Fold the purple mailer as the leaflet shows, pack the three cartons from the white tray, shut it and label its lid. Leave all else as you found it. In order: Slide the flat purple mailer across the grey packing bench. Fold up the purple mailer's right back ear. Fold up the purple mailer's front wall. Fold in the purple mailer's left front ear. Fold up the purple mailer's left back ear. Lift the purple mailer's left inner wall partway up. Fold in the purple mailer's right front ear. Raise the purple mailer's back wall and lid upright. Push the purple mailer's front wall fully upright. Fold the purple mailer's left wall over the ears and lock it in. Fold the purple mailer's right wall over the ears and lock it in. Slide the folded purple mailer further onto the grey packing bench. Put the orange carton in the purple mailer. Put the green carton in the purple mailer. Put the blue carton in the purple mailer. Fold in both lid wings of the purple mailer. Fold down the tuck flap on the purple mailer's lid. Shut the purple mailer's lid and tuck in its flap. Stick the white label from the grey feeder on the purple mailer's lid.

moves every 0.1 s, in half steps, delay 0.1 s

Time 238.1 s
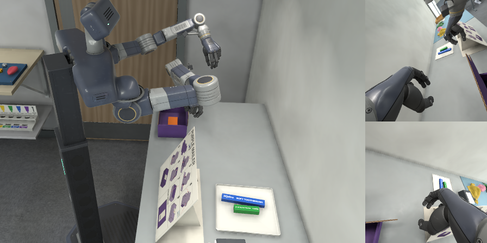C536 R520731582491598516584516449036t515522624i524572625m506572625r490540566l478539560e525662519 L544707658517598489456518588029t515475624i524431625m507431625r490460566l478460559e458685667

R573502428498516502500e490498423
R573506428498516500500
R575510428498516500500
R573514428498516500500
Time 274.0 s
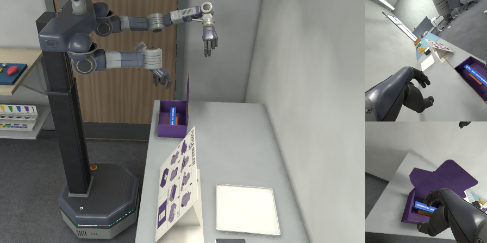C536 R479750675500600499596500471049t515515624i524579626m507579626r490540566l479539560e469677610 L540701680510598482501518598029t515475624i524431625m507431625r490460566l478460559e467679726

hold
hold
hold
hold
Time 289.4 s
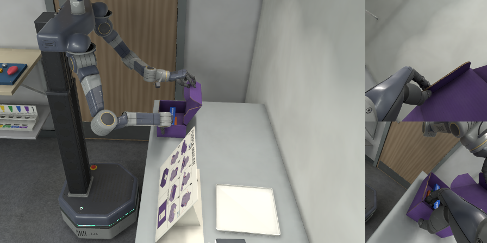C536 R483785618503598522500478598032t515523625i523570625m506570625r490540566l478539560e424719542 L521738654576565499435576501000t516458623i523446627m507446624r490458556l478458551e430737724

L508544500499500474500e486508496
L512550500499500472500e498504492
L512554500501500472500e510500486
L512550500501500474500
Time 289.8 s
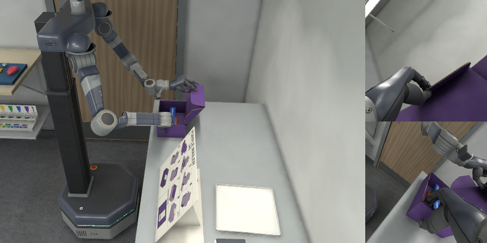C536 R483785618503598522500478598032t515523625i523570625m506570625r490540566l479539560e424719542 L524745654589546499454589500000t516459624i523445627m507445625r490457556l478458551e428739724

L506534500500500486500
L498516500
L478492500500500510500
Rr499500506 L460470501500500516500t503469484i496520491
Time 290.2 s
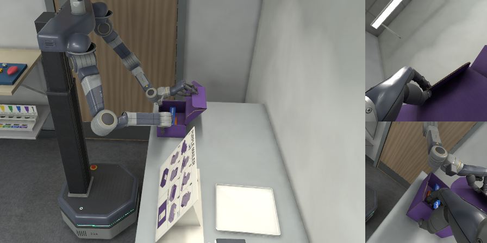C536 R483785618503598522500478598032t515523625i523570625m506570625r490540566l479539560e424719542 L525749654593536499464593501000t516459624i523445627m507445625r490457556l478458551e431738722

L454460499500500518500
L452460499500500518500
L440468501500500514500e458510513
Rr500500506 L430478502500500510500e460508515
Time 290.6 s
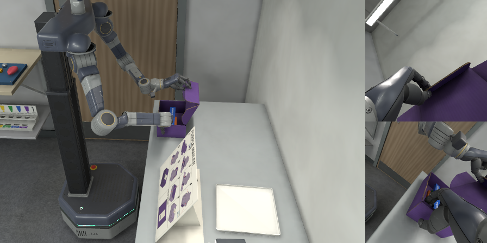C536 R483785618503598522500478598032t515523625i523570625m506570625r489539565l478539560e424719542 L514740654589546499454589501000t515459624i522446627m506446624r490457556l478458551e422741725

L426482502e466504517
L430484502500500506500t502476489i498516494m499511495
L458492501500500506500t500491497i500505498m500503498
Rr501500506 L486498500t500501500i499499500m500499500
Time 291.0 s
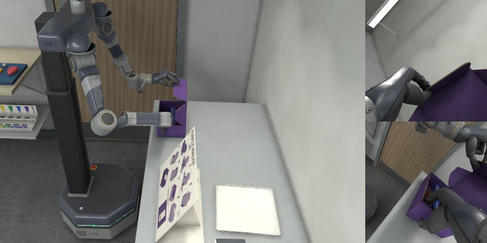C536 R483785618503598522500478598032t515523625i523570625m506570625r490539565l478539560e424719542 L499735654587549499451587501000t515459624i523447627m506447624r490457556l478458551e415742729

Lt500502500i499497500m500497500
Lt500503500i499497500m500496500
Lt500503500i500495500m500495500
Lt500509500i500487499m500490500r500500503l501502503
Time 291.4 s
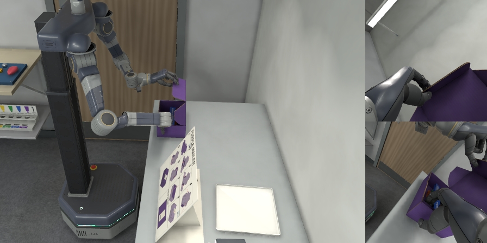C536 R483785618503598522500478598032t515523625i523570625m506570625r491540565l479539560e424719542 L498735654587550499450587501005t515462624i522443627m506443624r490457556l478458551e415741729

Li500486499m500491501r500501504l500501503
Li501494499r500502507l501502506
Rr499500506 Lt500503500i501501499r500501504l500501503
Li501504500r500500504l501502503
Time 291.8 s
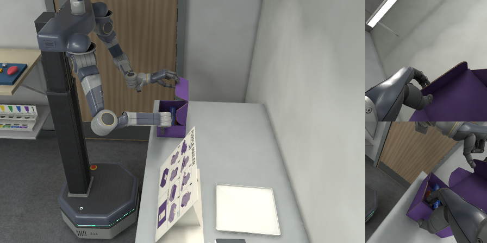C536 R483785618503598522500478598032t515523625i523570625m506570625r491540565l479539560e424719542 L498735654587550499450587501024t515470624i523431626m507433625r490459561l478460555e415741729

Lr500500502l501501503
hold
Lr500500502
Li500502499l500500501
Lm500502500r500500502
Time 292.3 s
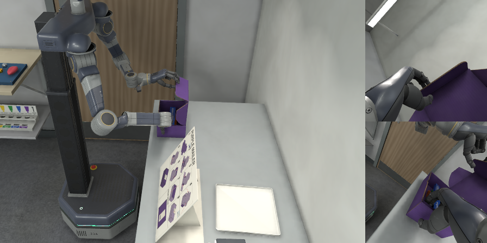C536 R483785618503598522500478598032t515523625i523570625m506570625r490539565l478539560e424719542 L498735654587550499450587501023t515471624i524434626m507433625r490459565l479461559e415741729

Lr500501501
L502502500
L504504500i500501500
hold
